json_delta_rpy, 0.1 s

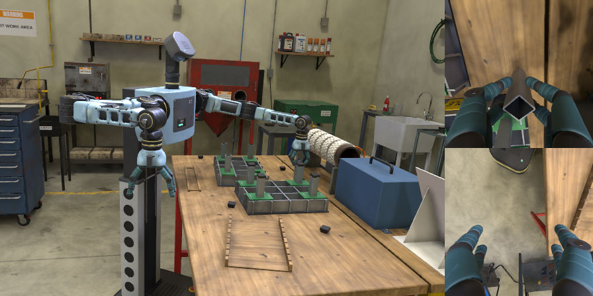R 274 -508 213, 0 0 -100, 91 41 0, 112, tips 19 -64 131, 19 64 131, -19 64 131, -19 -64 131. L 590 363 111, 0 0 -100, 90 43 0, 19, tips 19 17 131, 19 -18 131, -19 -16 131, -19 16 131. Base. Camera 820 -1365 619, -34 91 -25, 93 37 6

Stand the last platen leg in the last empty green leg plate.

{"left": {"position": {"x": 0.4, "y": -0.5, "z": 0.1}, "grip": 0.11, "thumb": {"thumb_x": 0.0, "thumb_y": -1.3, "thumb_z": 0.0}, "index": {"index_x": 0.0, "index_y": 1.2, "index_z": 0.0}, "middle": {"middle_x": 0.0, "middle_y": 1.5, "middle_z": 0.0}, "ring": {"ring_x": 0.0, "ring_y": -1.5, "ring_z": 0.0}}}
